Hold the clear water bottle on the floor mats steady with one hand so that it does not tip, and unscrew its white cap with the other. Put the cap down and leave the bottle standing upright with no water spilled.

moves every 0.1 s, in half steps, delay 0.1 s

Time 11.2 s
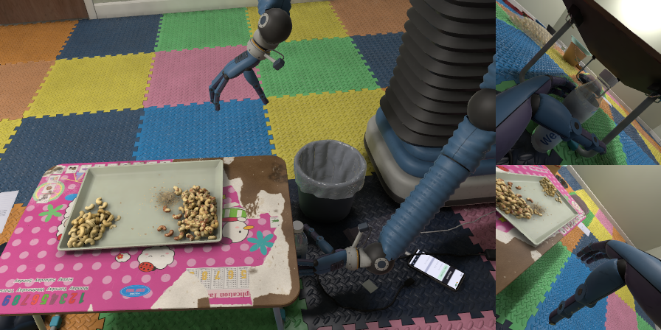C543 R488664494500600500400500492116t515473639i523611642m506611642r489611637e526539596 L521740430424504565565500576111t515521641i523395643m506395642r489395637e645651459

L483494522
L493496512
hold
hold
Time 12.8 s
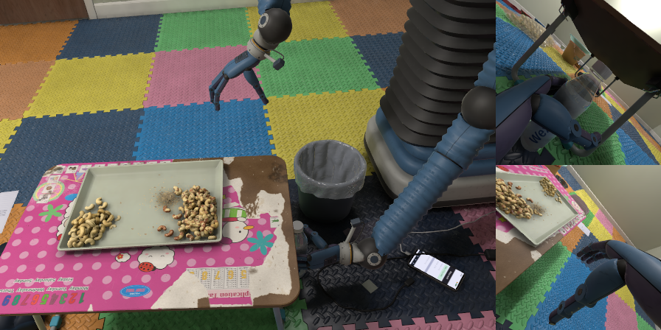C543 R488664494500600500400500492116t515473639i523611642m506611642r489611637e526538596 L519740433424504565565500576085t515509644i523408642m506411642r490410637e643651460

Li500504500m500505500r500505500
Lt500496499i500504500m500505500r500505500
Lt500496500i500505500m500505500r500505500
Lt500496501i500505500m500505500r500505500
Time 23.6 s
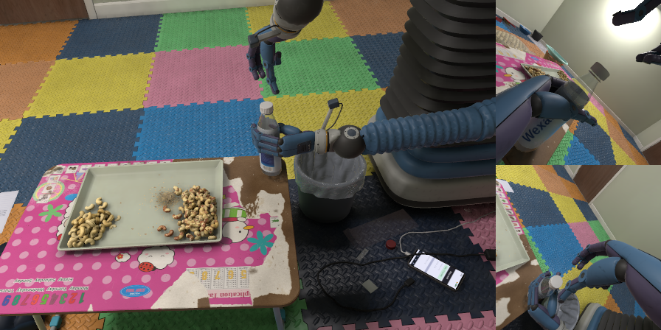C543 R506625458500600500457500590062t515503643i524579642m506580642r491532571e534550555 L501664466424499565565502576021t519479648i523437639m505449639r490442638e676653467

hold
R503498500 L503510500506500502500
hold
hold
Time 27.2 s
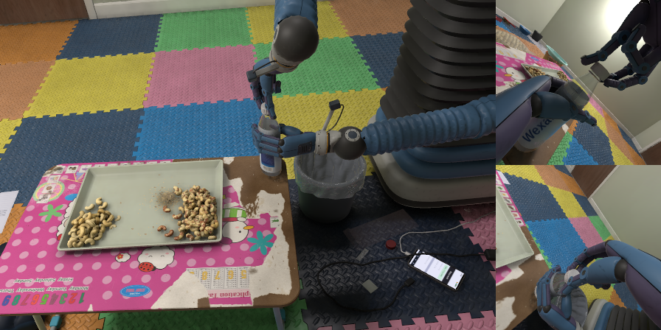C543 R505643456500600500459500591037t515513644i524563643m506566642r491532570e538560551 L501664466424498565565502576021t519479648i523437639m505449639r490442638e675653470

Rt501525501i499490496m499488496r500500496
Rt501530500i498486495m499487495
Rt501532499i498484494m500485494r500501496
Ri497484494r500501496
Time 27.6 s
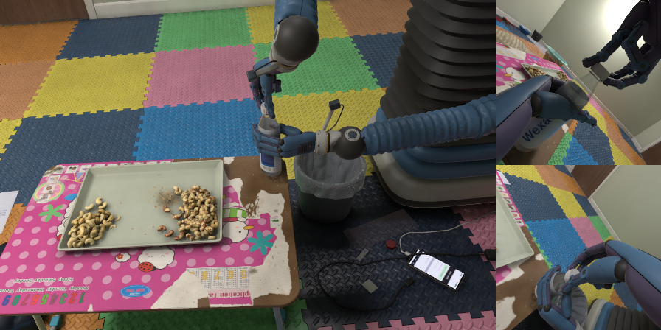C543 R506643456500600500459500591029t515519646i524562642m506564642r491532566e538559551 L501664466424498565565502576021t519479648i523437639m505449639r490442638e675653470

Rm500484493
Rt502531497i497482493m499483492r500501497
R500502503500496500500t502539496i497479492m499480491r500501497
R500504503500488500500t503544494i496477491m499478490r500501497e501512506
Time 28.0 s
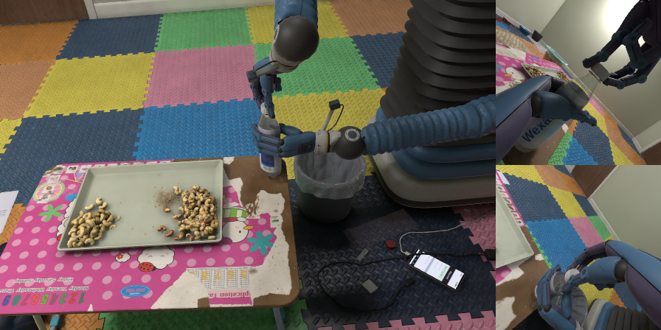C543 R505643456500600500458500591028t515520646i524562642m506564642r491533561e538559551 L501664466424498565565502576021t519479648i523437639m505449639r490442638e675653470

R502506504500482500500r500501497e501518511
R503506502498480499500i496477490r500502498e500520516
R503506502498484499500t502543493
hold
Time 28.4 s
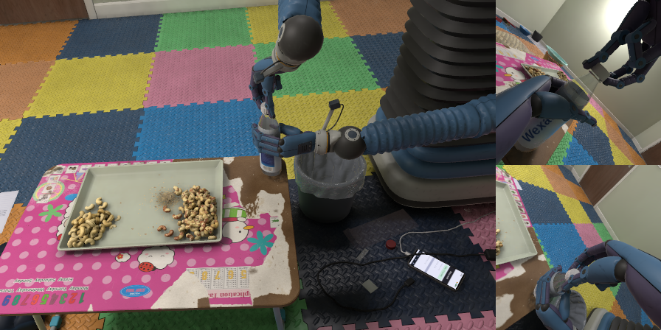C543 R506643456500600501447499585027t517521646i522563642m505564642r491535558e538561553 L501664467424498565565502576021t519479648i523437639m505449639r490442638e675653471

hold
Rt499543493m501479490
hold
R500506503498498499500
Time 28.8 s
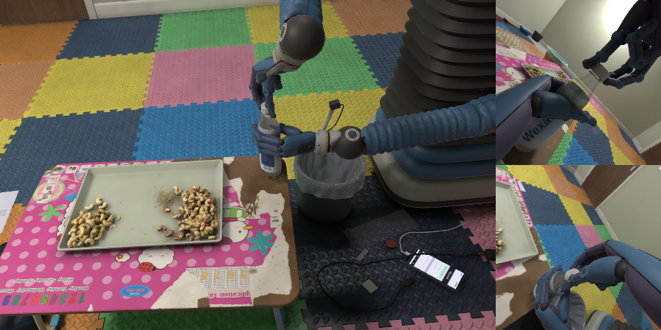C543 R506643456500600501447499585028t516520646i522563642m505564642r491536558e537561553 L501664467424498564564502576021t519479648i523437639m505449639r490442638e675653471

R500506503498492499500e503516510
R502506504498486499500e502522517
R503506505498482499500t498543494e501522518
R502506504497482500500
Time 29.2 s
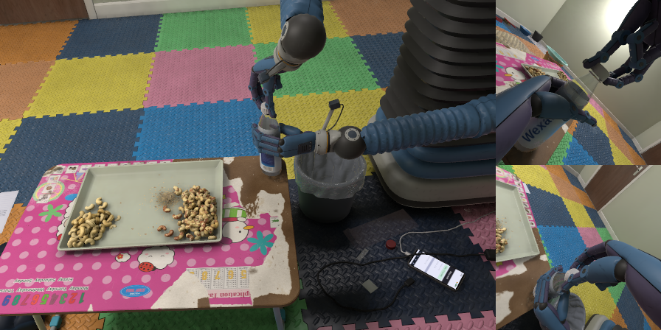C543 R506643456500600501441499580028t517520646i522564642m505564642r491536558e537563556 L501664467423498564564502577021t519479648i523437639m505449639r490442638e675653471

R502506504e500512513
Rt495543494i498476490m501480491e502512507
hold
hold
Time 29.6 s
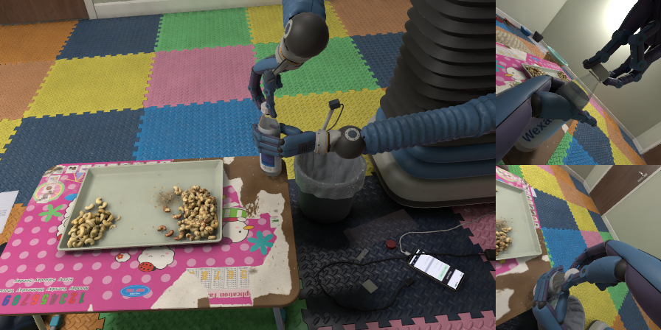C543 R506643457499600500438499578027t518521646i523563642m506564642r491536558e537564557 L501664467423498564564502577021t519479648i523437639m505449639r490442638e675653472

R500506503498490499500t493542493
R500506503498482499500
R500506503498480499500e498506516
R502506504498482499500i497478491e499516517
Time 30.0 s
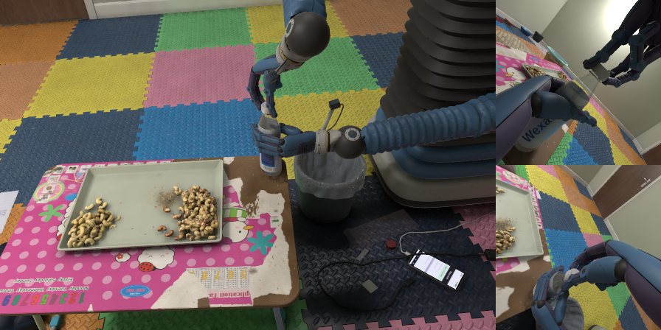C543 R506643456500600501432499573027t518521646i523562642m506564642r491536558e537563558 L501664467423498564564502577021t519480648i523437639m505449639r490442638e675653472

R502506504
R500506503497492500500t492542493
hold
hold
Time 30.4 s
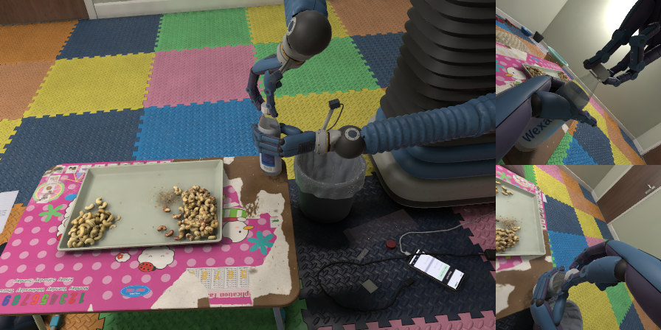C543 R506643456500600501429499570027t518521645i524562642m506564642r491536558e537564559 L501664467423498564564502577021t519480648i523437639m505449639r490442638e675653472

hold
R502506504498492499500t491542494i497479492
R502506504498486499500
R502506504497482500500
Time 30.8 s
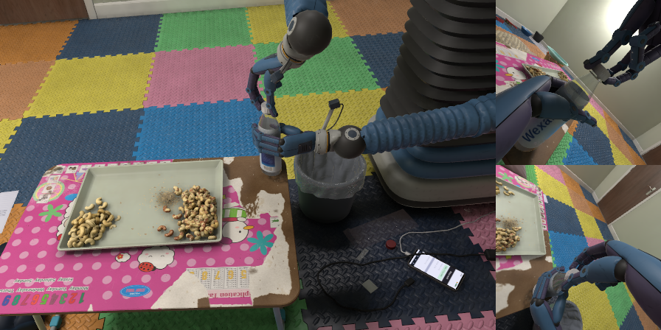C543 R506643457500600501426499568026t518522646i525562642m506564642r491536558e536564560 L501664467423498564564502577022t519480648i523437639m505449639r490442638e675653472

R502506504497482500500t490541493
R502506504497486500500
hold
Rt489541492
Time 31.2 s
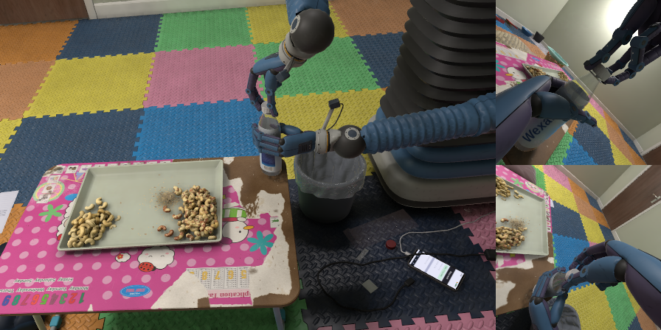C543 R506643457499600501422499563026t518522646i525562642m506564642r491536558e535563561 L501664467423498563563502577022t519480648i523438639m505449639r490442638e675653473

hold
hold
R500506503498490499500t488541493i496480492e503516512
R500506503498484499500e503522518
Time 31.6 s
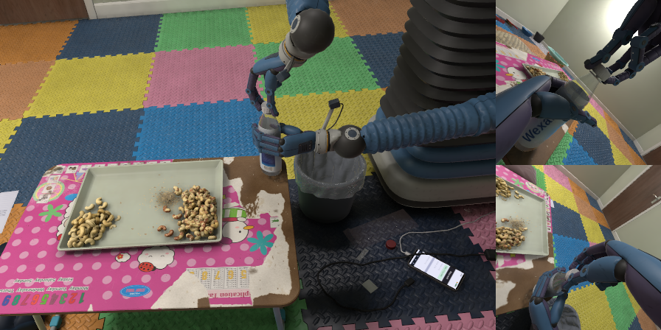C543 R506643457500600501421499562027t517521645i525562642m506564642r491536558e536563561 L501664467423498563563502577022t519480648i523438639m505449639r490442638e675653473

R502506504498480499500e503522522
R501506506497482500500
R501506506497486500500e501514518
R500506503
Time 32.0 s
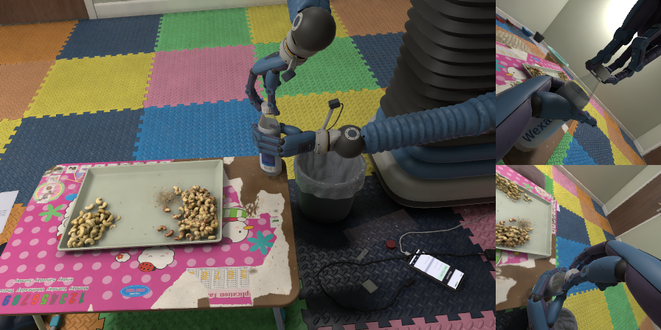C543 R506643457499600501416499554027t516521645i524562642m505564642r491536558e536566564 L501664467423498563563502577022t519480648i523438639m505449639r490442638e675653473

hold
hold
hold
R502506504498490499500
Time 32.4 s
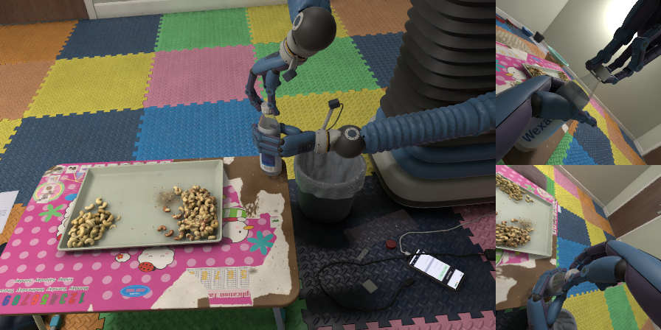C543 R506643457499600501416499554027t516521645i524562642m505564642r491536558e536566564 L501664467423498563563502577022t519480648i523438639m505449639r490442638e675653473

R502506504498484499500
R499506504498480499500
R499506504496482499500
R501506506496486499500
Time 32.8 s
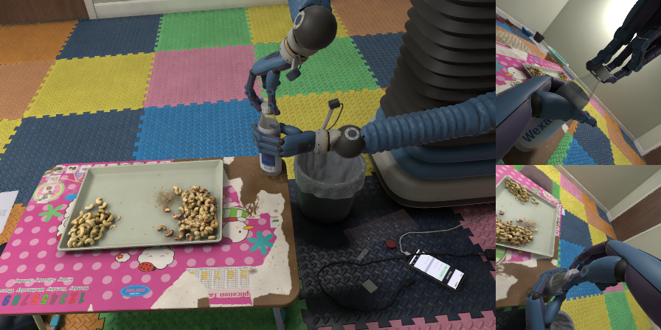C543 R506643457500600501411499547027t516521645i524562642m505564642r491536558e535565566 L501664467423498563563502577022t519480648i523438639m505449639r490442638e675653473

hold
hold
hold
Rt504539495i497485494m498474488
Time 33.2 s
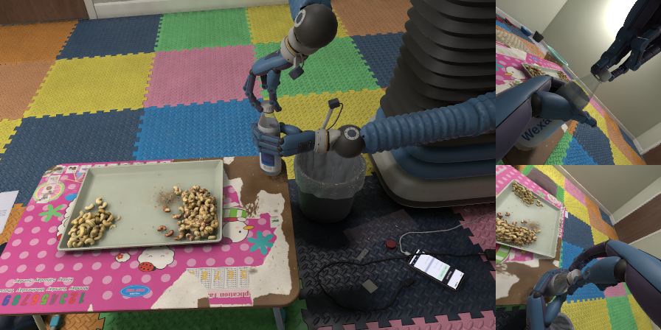C543 R506643456499600500410499544024t499524643i524557641m508569643r491536558e535564567 L501664468423498564564502577022t518481648i523439639m505450639r490442638e675653472

R502506507500496497500t511538496i497488495
R502506507500490497500t514538497m497473488e503518515
R501506508498486499500t514539497e504526521
R503506510498486499500t514539497i496487495m499472488e504528524
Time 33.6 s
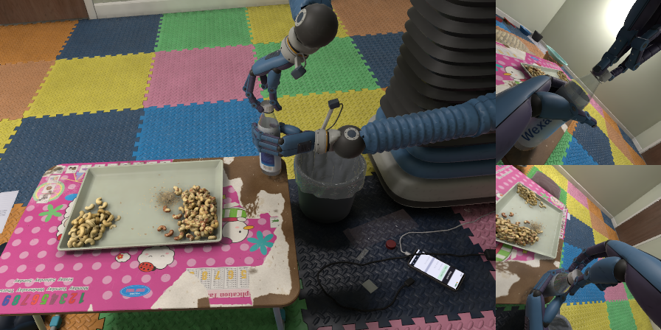C543 R506643456499600500408499538025t503524644i525558641m506568643r491536558e535566569 L501664467424498565565502576022t518481648i523438639m505450639r490442638e675653471

R501508508500490497500t513539495i496485494e503522518
R501508508500494497500t512539495e504514511
Re502510507 Le495500509
Rt509540495i496482493m498474488
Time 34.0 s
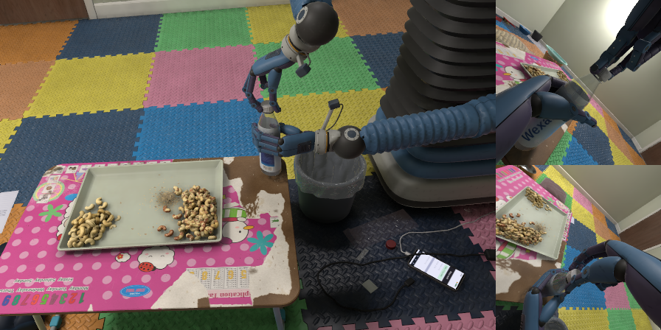C543 R506643457499600500406499533026t511522645i525560642m507567643r491536558e535568571 L501664467424498565565502576021t518480648i523438639m505450639r490442638e675653471

R501508506
Rt505531498i496486495m499481492
Rt500511500i499495498m500494498
Rt497500500i500500499m501501501
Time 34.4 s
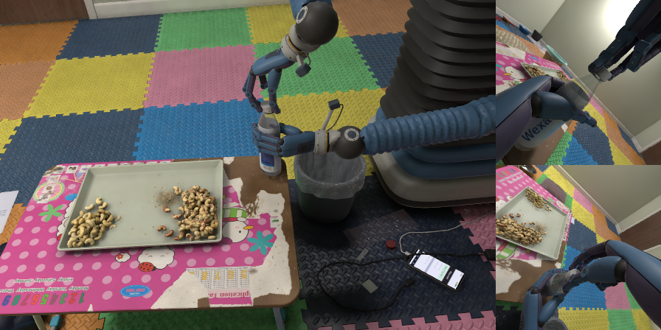C543 R506643457499600500406499533028t514521645i524561642m507566643r491536558e535568571 L501664467424498565565502576021t518480648i523438639m505450639r490442638e675653470

Rt497500500
Rt498501500i499500500m501501500
Ri500501500m500501499
Rt499500500i500503500m500504499
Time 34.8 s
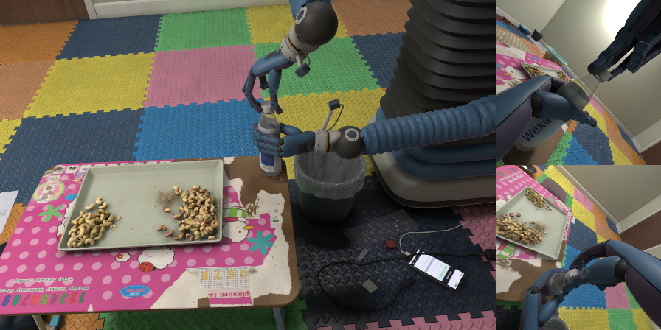C543 R506643457500600500406500533033t513517645i525563642m508568643r491536558e535568571 L501664467424498565565502576021t518480648i523438639m505450639r490442638e675653470

Rt499495499i500509500m499507499r500498503
Rt500490499i499513500m499508500r500497507
Rt501488498i499512500m499507500r500497508
Rt502489499i499506501m500503500r500499507 L504508498
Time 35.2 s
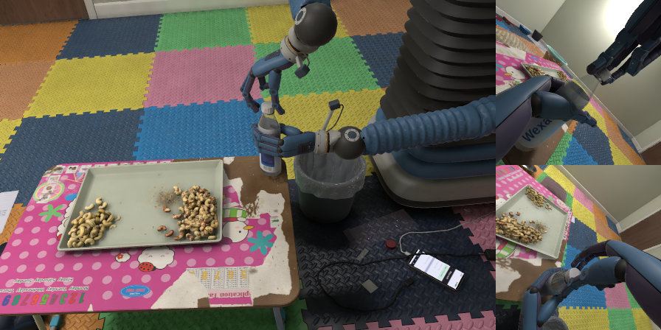C543 R506644457500600500406500533054t513508644i524576642m507577642r491532565e535568571 L501664467424498565565502576021t519480648i523438639m505450639r490442638e676653469

Rt502493499i499501501m500500499r500499505
Rt501499500i500499500m500499500
Rt500504500
Rr500500501
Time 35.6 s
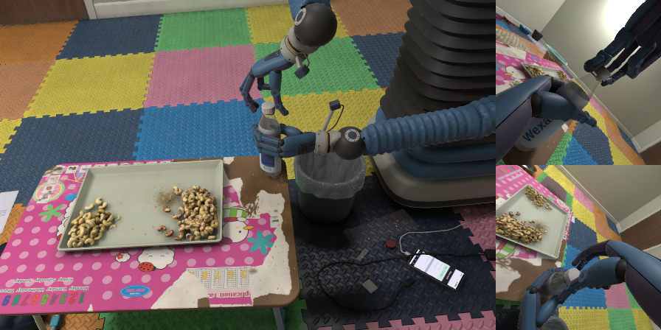C543 R506644457500600500406500533059t515503643i524577642m507577642r491531570e535569572 L501664466424497565565502576021t519480648i523438639m505450639r490442638e676653469

hold
R500496500500508500500
R498494499500544500500
R497492498500584500500
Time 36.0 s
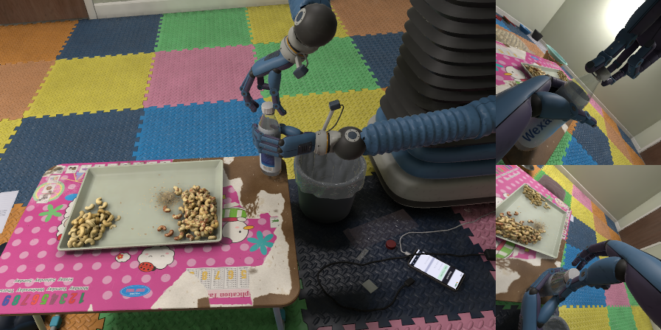C543 R506643457500600500411500545055t515507644i524577642m507577642r491531570e536570568 L501664466424497565565502576021t519480648i523438639m505450639r490442638e676653470

R498490496500606500500t500499500e528514410
R498490496500604500500e521490412
R498490499502568501500e515488443
hold
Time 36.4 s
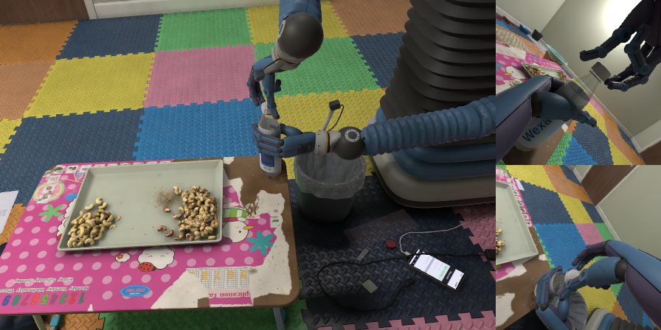C543 R505642456500600499457500590056t515506644i524577642m507577642r491531570e541570554 L501664467424497565565501576021t519480648i523438639m505450639r490442638e675653470

R500496503501504498500
L503508500
hold
R502498501t500503500i500497500m500496500
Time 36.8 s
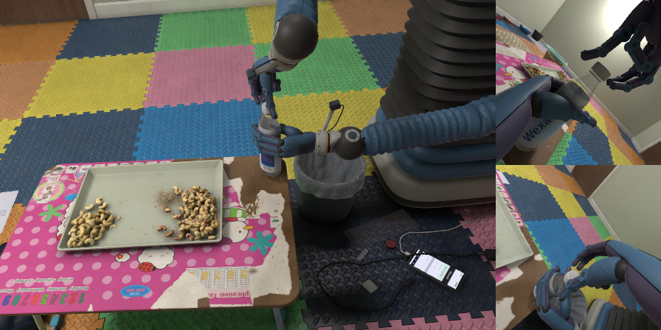C543 R505642456500600500459500591056t515506644i524577642m507577642r491531570e541570553 L501664466424497565565502576021t519480648i523438639m505450639r490442638e676653470

Rt500507501i500493500m500493500
Rt500510501i500490500m500490500 L503508500
Rt500511501i500490500m500490500
Rt500509500i500495500m500495500
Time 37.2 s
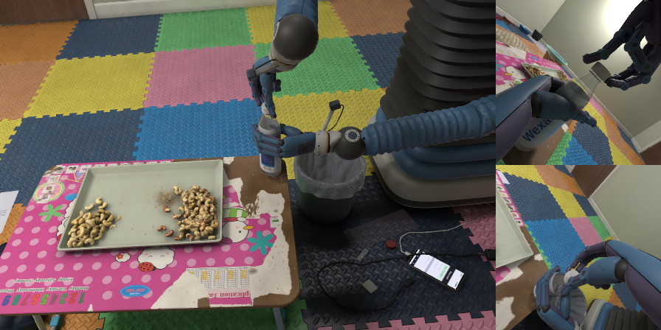C543 R506642457500600500459500591036t515515645i524566642m507566642r491531570e541570553 L501664467424497565565502576021t519480648i523438639m505450639r490442638e676653470

Rt500498500i500495500m500495500
Rt500506501i499497499m500495498r500500499
Rt500517501i499494498m499492496r500500496
Rt501527500i498492497m499490495
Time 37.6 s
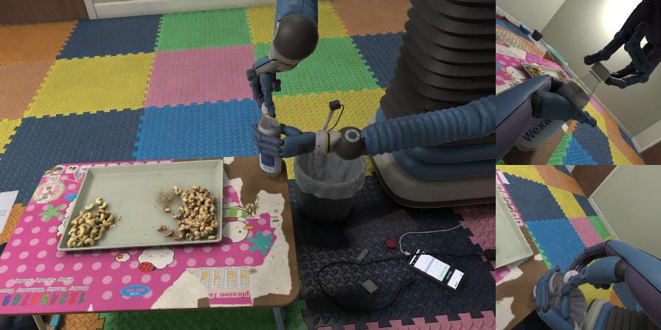C543 R506642457500600500459500591031t515517645i523562641m506564642r491532569e541570553 L501664467424497565565502576021t519480648i523438639m505450639r490442638e676653470

Ri499492497r500501496
Ri499490497m500487495r500501496
Rm500486495
Rr500501497
